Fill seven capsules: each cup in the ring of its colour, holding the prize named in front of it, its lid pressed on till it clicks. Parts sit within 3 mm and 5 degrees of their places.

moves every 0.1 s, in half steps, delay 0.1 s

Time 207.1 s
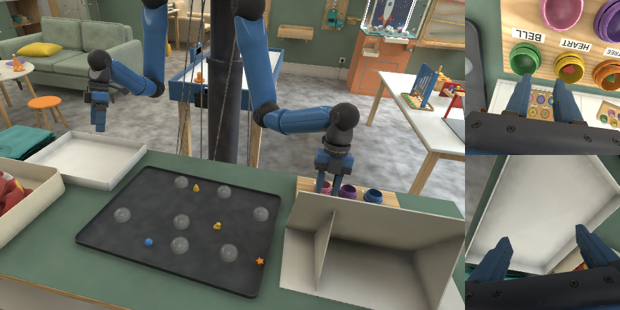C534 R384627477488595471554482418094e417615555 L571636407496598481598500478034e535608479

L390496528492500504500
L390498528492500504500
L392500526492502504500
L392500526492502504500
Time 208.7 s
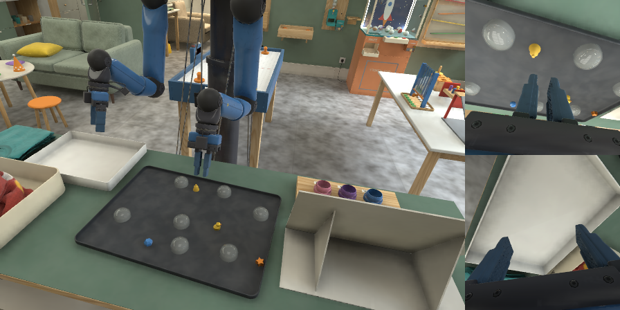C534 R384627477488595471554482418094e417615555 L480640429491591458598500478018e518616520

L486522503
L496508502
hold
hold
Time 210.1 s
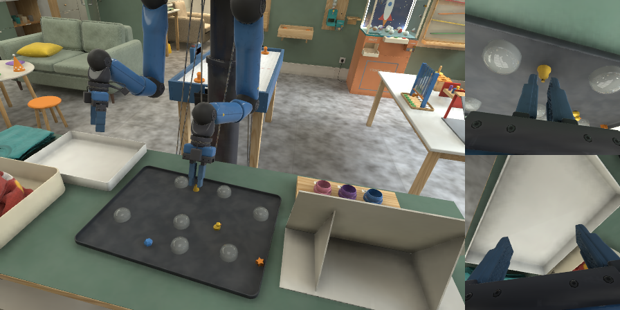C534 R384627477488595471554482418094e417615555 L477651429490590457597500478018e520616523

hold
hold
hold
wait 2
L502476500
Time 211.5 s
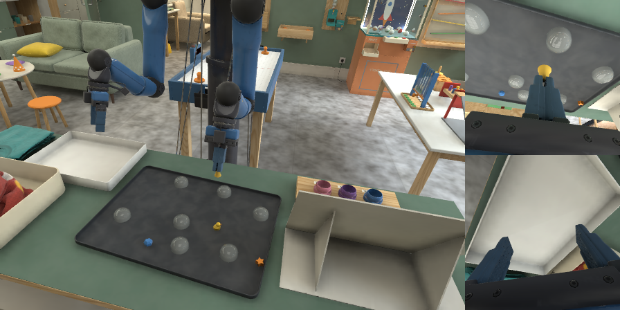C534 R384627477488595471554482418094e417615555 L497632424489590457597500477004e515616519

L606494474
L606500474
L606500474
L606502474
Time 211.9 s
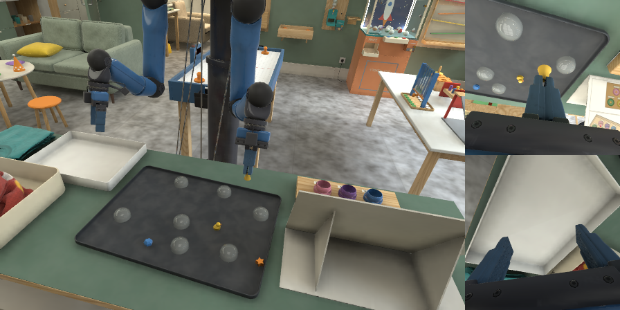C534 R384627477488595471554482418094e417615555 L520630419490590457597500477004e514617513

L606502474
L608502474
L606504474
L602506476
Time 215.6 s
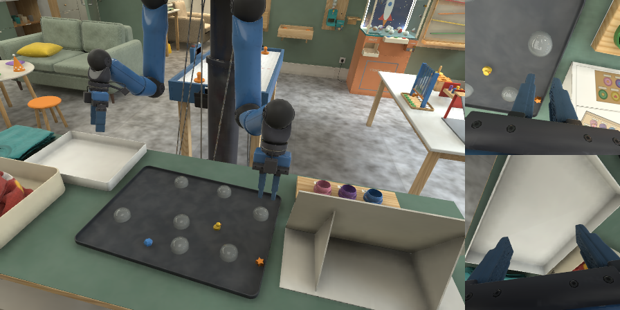C534 R384627477488595471554482418094e417615555 L527633397496598479598499478024e519611482

L403508475516500497500
L405514475514500499500
L413526477514500499500
L425536480514500499500
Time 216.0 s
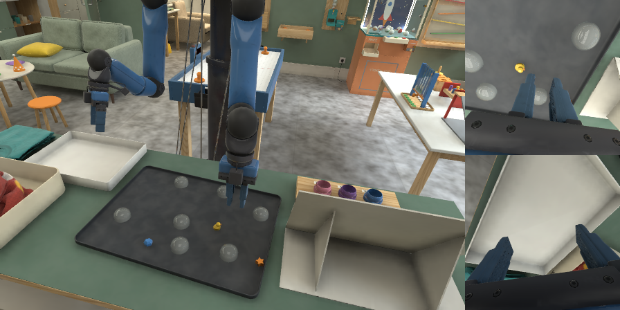C534 R384627477488595471554482418094e417615555 L506636392499600491598499478024e512608472

L451538487512500499500
L476534495510502499500
L492520500506502500500
hold
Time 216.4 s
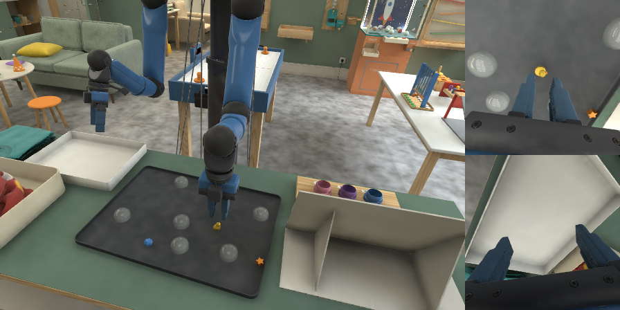C534 R384627477488595471554482418094e417615555 L497644389500600500597500477024e508604466

hold
hold
hold
L500520500
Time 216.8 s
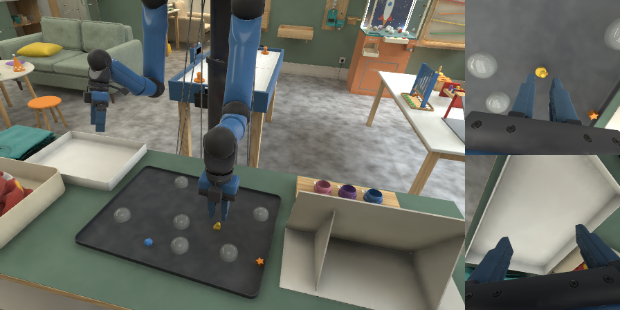C534 R384627477488595471554482418094e417615555 L497644389500600500597500477024e508604466

L502538500
L502538500
L500530500
L500518500
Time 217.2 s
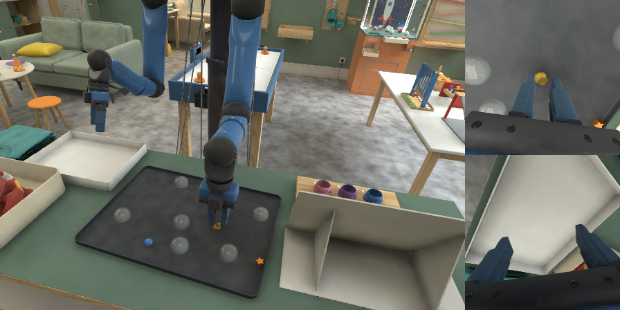C534 R384627477488595471554482418094e417615555 L497651389500600500597500477024e508605467

hold
hold
L500500502500500500482
hold
hold
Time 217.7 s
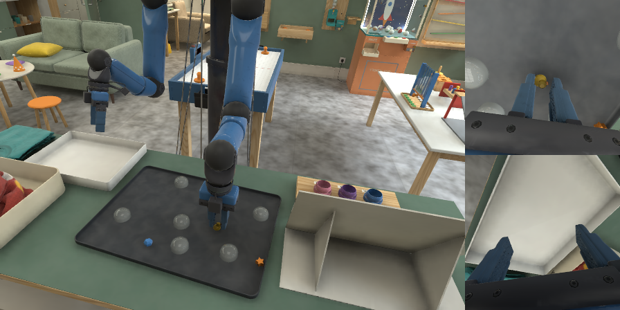C534 R384627477488595471554482418094e417615555 L497653389500600500597500477024e508605468

L500498500
hold
hold
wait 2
L502478500
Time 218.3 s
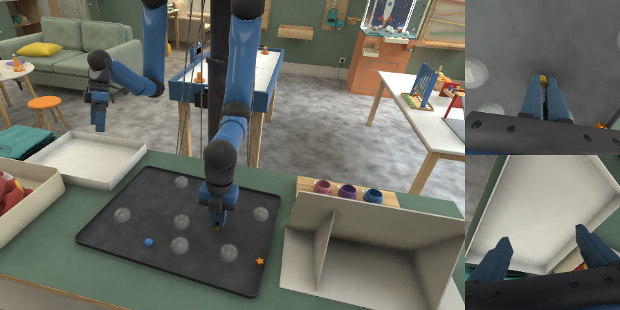C534 R384627477488595471554482418094e417615555 L497653389500600500597500477011e508605468

L506452502498496500500
L526434507492488500500
L549428513486482501500
L573438518484476503500
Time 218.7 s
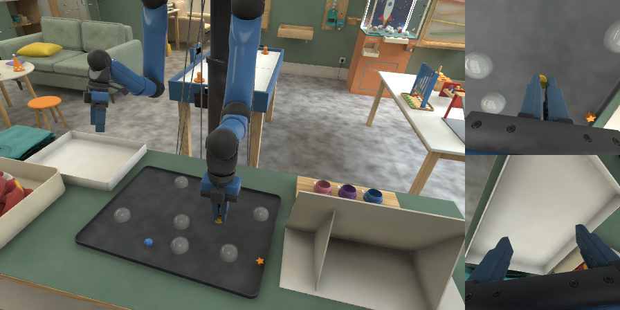C534 R384627477488595471554482418094e417615555 L500644390500600497598499481011e509605468

L591456523484474501500
L599472525488472499500
L603482524492470500500
L603490524494470500500
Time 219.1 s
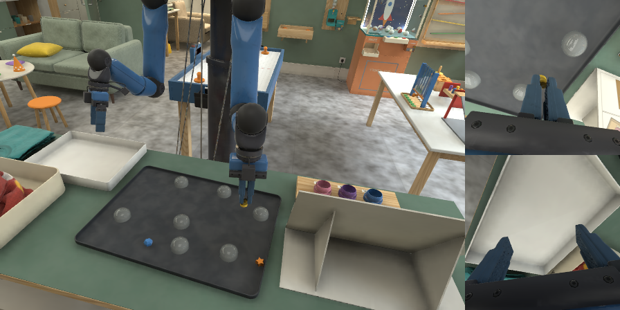C534 R384627477488595471554482418094e417615555 L518633395500599485600500500011e515609475

L603494526496470500500
L603498526498468500500
L603498526500466500500
L603498524500468500500
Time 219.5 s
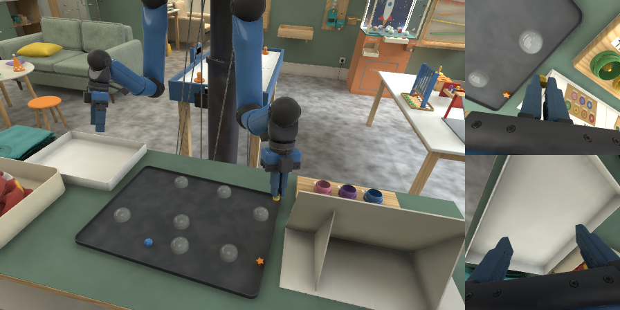C534 R384627477488595471554482418094e417615555 L540632400504598482597501524011e522610480

L603500524500468500500
L603500524500466500500
L603500526502466500500
L603500526504468502500
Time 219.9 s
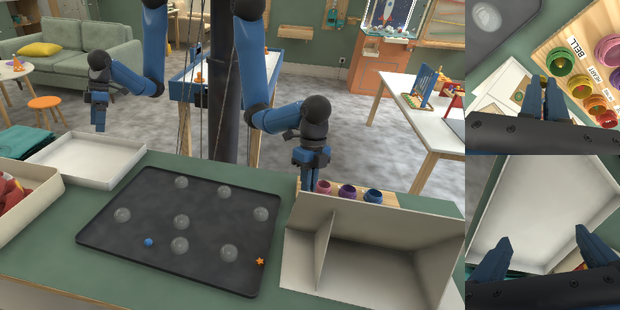C534 R384627477488595471554482418094e417615555 L563632406507598484588502547011e529610480

L601500526506470504500
L601500526506470504500
L603500526506470504500
L603500524506470504500
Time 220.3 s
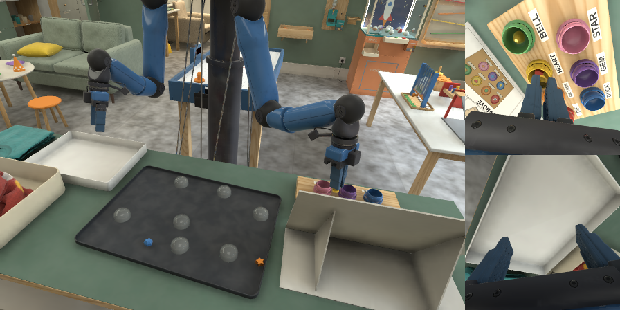C534 R384627477488595471554482418094e417615555 L585632411507599489574502567011e539606477

L601500524506472504500
L599504525506474504500
L591506523508478506500
L569510518508482506500
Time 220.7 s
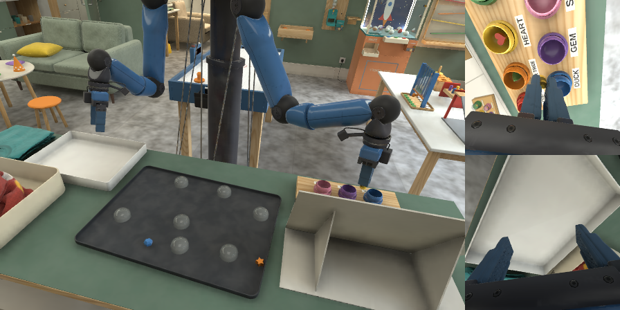C534 R384627477488595471554482418094e417615555 L608633417504600495558502581011e552599474

L545510511508488506500
L522506505
hold
hold
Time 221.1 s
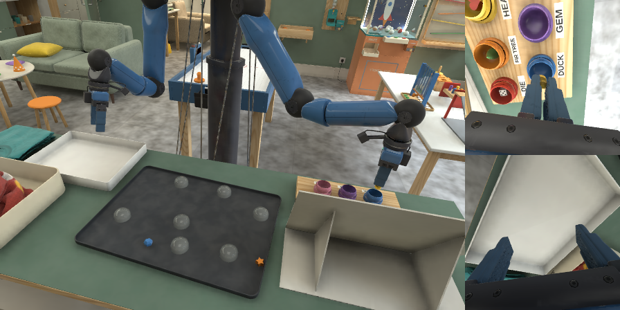C534 R384627477488595471554482418094e417615555 L619635420500600500550500586011e560593471

hold
L500520500
L500540500
L500542500
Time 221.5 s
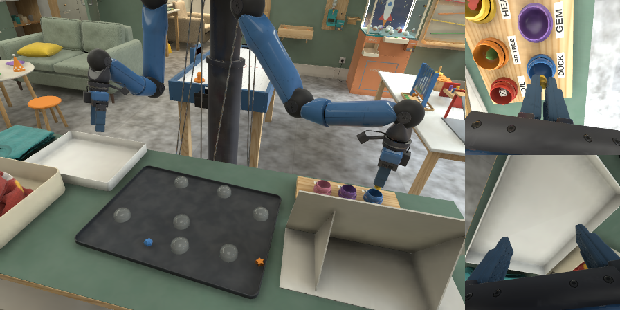C534 R384627477488595471554482418094e417615555 L619636420500600500550500586011e560593471

L500532500500500500515
L500518500
hold
hold
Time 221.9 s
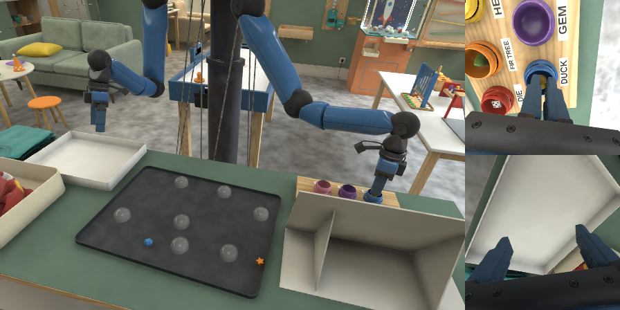C534 R384627477488595471554482418094e417615555 L619643420500600500550500586013e559594472

hold
hold
hold
hold
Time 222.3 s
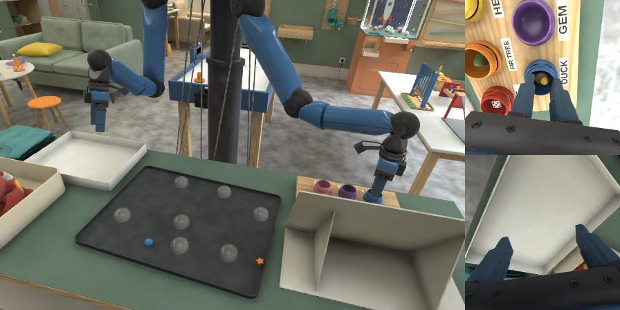C534 R384627477488595471554482418094e417615555 L619643420500600500550500586026e559594472

hold
hold
hold
hold
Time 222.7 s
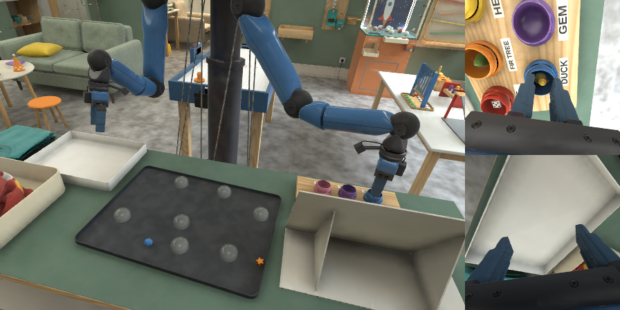C534 R384627477488595471554482418094e417615555 L619643420500600500550500586026e559594472

hold
hold
L490482499
L478468495
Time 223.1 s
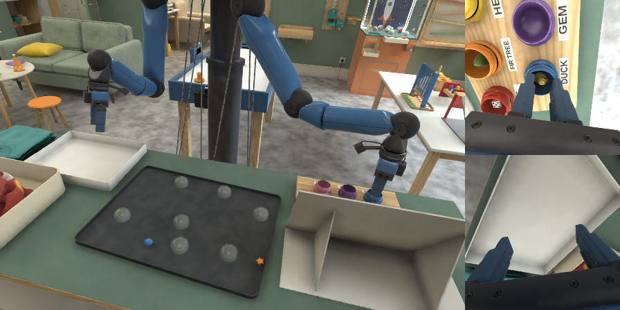C534 R384627477488595471554482418094e417615555 L619643420500600500550500586026e559594472

L451468485498500498500
L423476480496502496506
L405486477496502496500
L401492475496502498500
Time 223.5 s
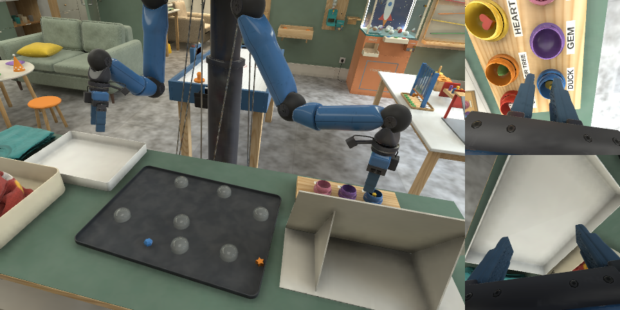C534 R384627477488595471554482418094e417615555 L609637417502600499551500586026e553598473

L399496472496502498500
L399498472496502496500
L401498475494502496500
L401500475
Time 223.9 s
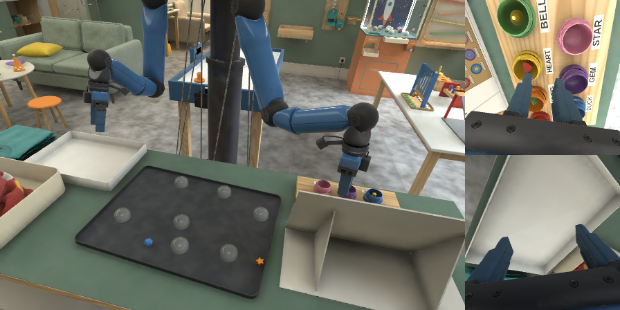C534 R384627477488595471554482418094e417615555 L587636411505600496552501585032e540604475

L399500472496502500500
L399500472
L401500473498502500500
L401500473498502498500
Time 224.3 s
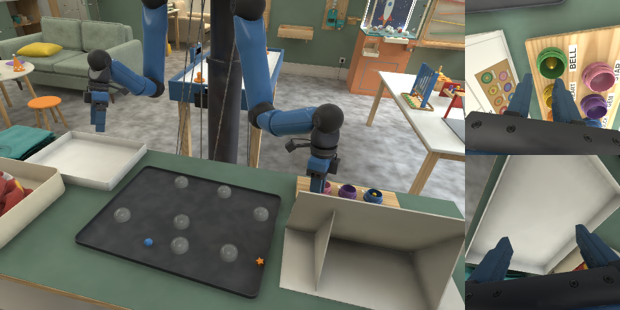C534 R384627477488595471554482418094e417615555 L565636405507600493553503585032e530608476

L401500473498502498500
L401500475498502500500
L399500474496504500500
L399500472
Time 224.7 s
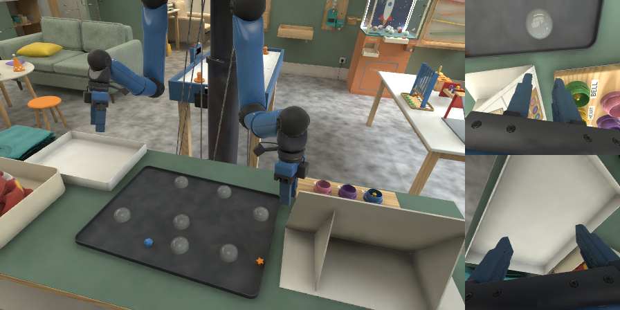C534 R384627477488595471554482418094e417615555 L543636399508599491555503584032e522609476

L401500473
L401498473500502500500
L399498474502504498500
L399500474
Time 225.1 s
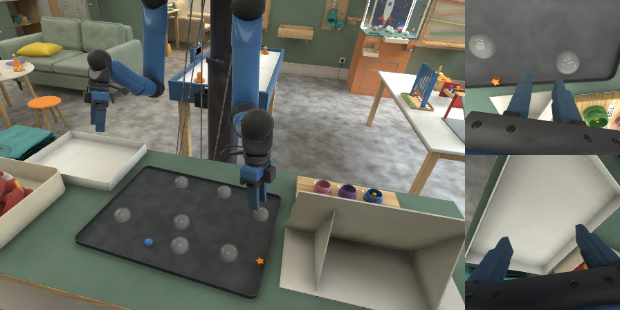C534 R384627477488595471554482418094e417615555 L521636392509599490556503583032e514608472

L401500473502502500500
L401498473502502498500
L401498473500502498500
L399500474
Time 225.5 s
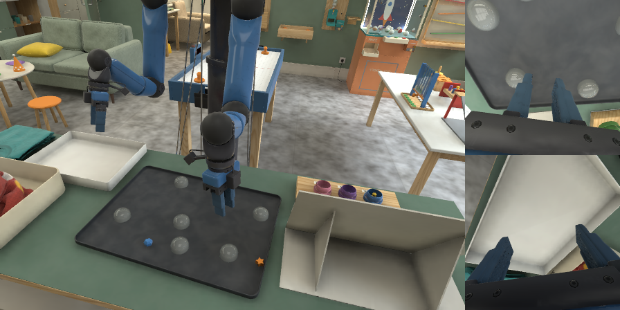C534 R384627477488595471554482418094e417615555 L499636386511599492558500582032e506603465

L399500474498502498500
L401502473498504498500
L401506473
L401510473498502500500
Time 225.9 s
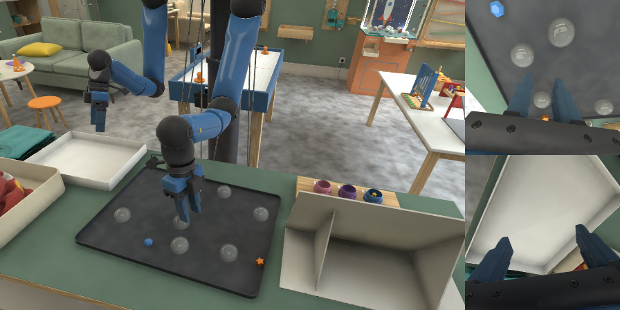C534 R384627477488595471554482418094e417615555 L477636380513599491559500581032e495597459

L407516475498502498500
L417524477
L443528485498502500500
L468528492
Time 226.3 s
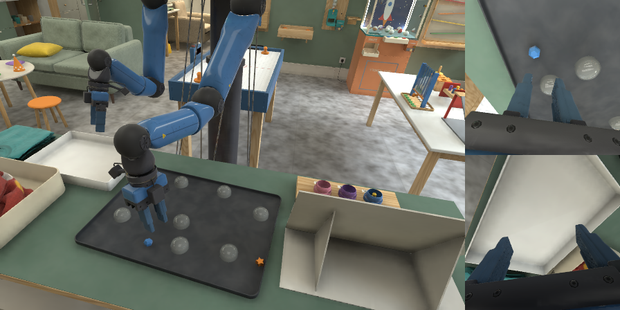C534 R384627477488595471554482418094e417615555 L456640375514599491560499580032e484587451

L488518497
hold
L502500498
hold
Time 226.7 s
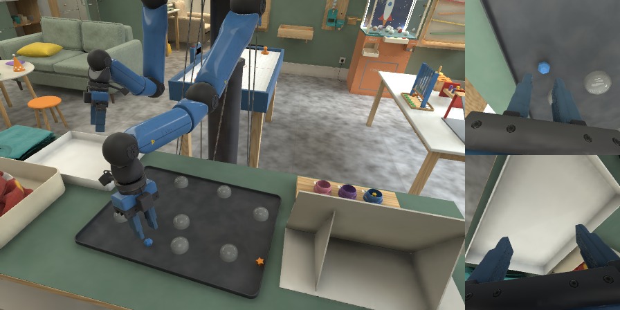C534 R384627477488595471554482418094e417615555 L452644374514598490560500580032e481584450

hold
L502522500500498500500
L502544500500496500500
L502546500
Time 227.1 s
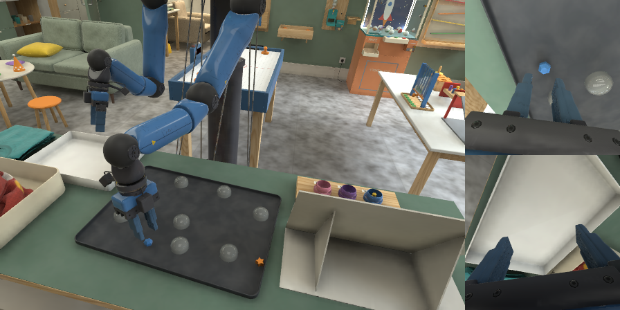C534 R384627477488595471554482418094e417615555 L452646373514599490560500580032e481584450

L500536500
L500522502
hold
hold
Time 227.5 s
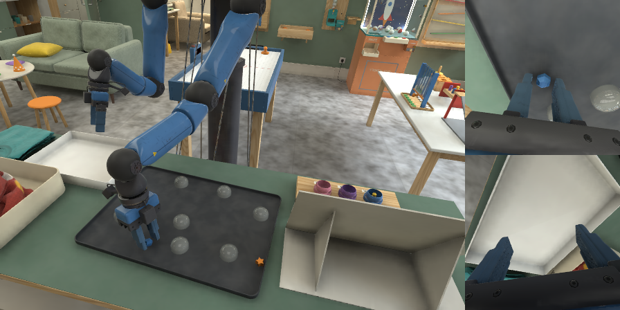C534 R384627477488595471554482418094e417615555 L452654373514599490559500581032e481582449

L502500500500500500479
hold
hold
hold
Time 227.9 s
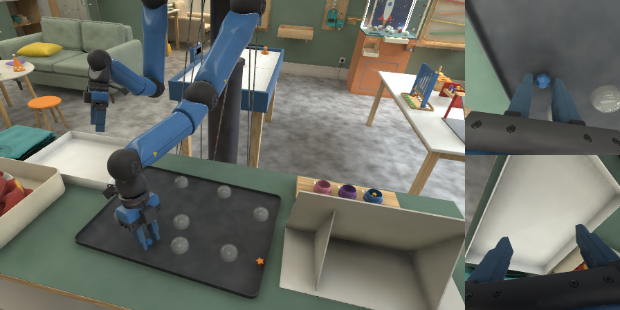C534 R384627477488595471554482418094e417615555 L453655373514598490559500581023e481582449

hold
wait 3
L502476502
L508450502
L530432510
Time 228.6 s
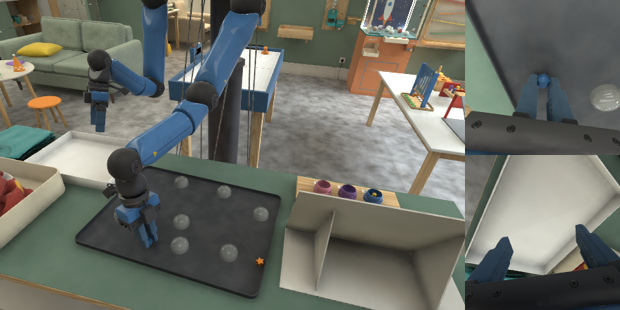C534 R384627477488595471554482418094e417615555 L453653373514598490559500581018e481583450

L555426519500502500500
L579438526
L594456531
L602472534500502498500
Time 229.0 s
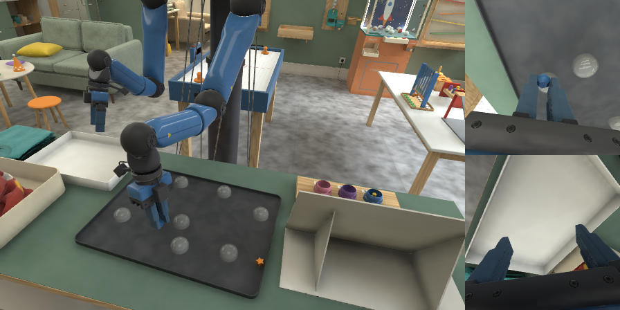C534 R384627477488595471554482418094e417615555 L463638377513599489560501580018e488592455

L604484534
L604492534500502500500
L606496534500502500500
L608498536500502498500
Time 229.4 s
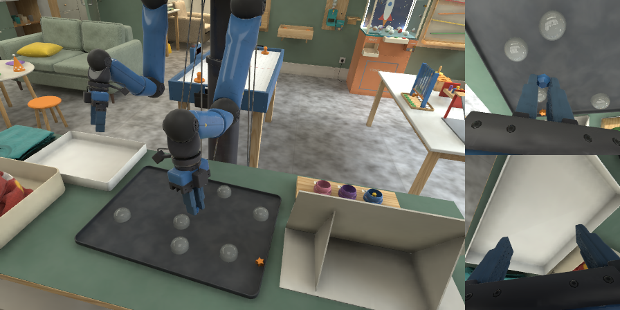C534 R384627477488595471554482418094e417615555 L485634384513598488561502579018e500602464

L606500534498502498500
L604502534498502498500
L604500534498502498500
L604500534500504498500
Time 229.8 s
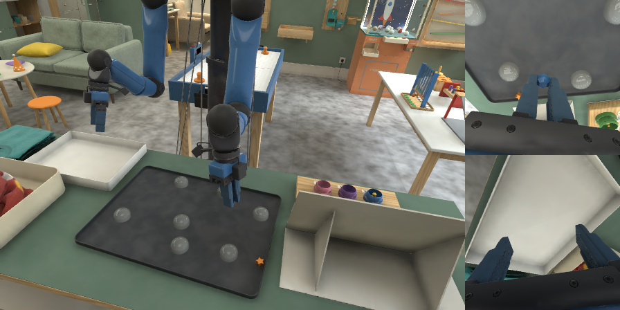C534 R384627477488595471554482418094e417615555 L509634392513598487562502578018e509608473

L604500534
L604500534500502498500
L606500534500502498500
L606500534500502498500
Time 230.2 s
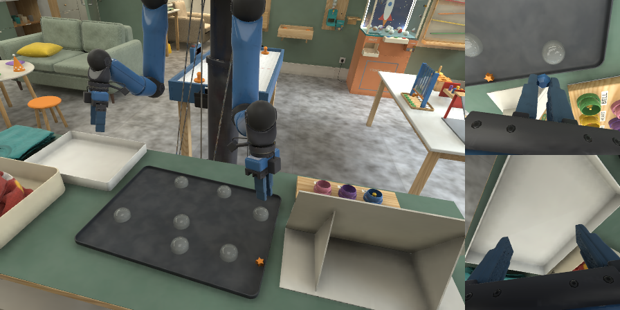C534 R384627477488595471554482418094e417615555 L532634400513598486564502577018e517611480

L604500534500502498500
L604500534502502498500
L604500534502502498500
L602500534502502500500
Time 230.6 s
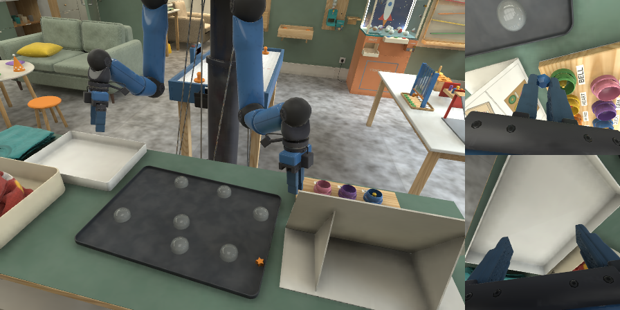C534 R384627477488595471554482418094e417615555 L555634408514598486566502575018e524612483

L604500534502502500500
L604500534502502500500
L602502534502502500500
L602504532502502498500
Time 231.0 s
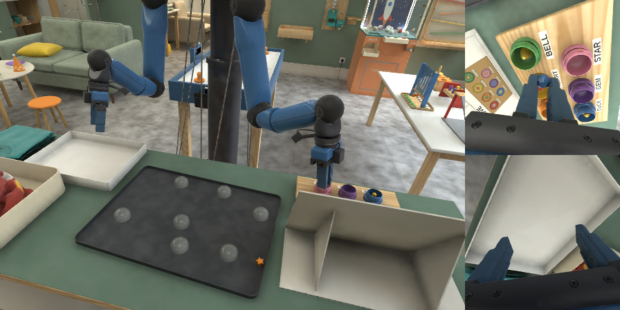C534 R384627477488595471554482418094e417615555 L578634415512598487567501574018e532610484

L595506529502502498500
L573510524
L547512517
L522506507
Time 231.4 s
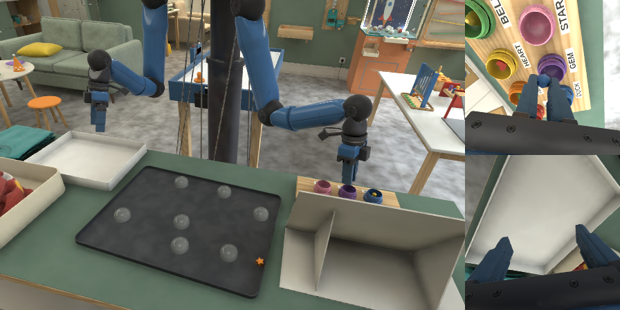C534 R384627477488595471554482418094e417615555 L597636422512599488568500573018e540608483

hold
L500500500
hold
L500502500
